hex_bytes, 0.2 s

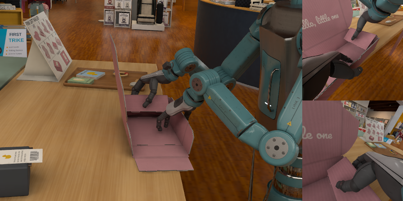R -11 468 1420, -35 89 -30, -70 -3 72, 53, tips 32 7 123, 21 78 125, 4 71 125. L 134 497 1289, 29 86 41, 95 -21 -24, 52, tips 39 -47 120, 21 -105 124, 4 -123 121. Base. Camera 1310, 2 31 95, 100 -6 0

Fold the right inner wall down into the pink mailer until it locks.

83C8187FD91A87E7525E17DC7CE7FF80183F8008008598008008008008008008007B6800800800800800800800800800800800800
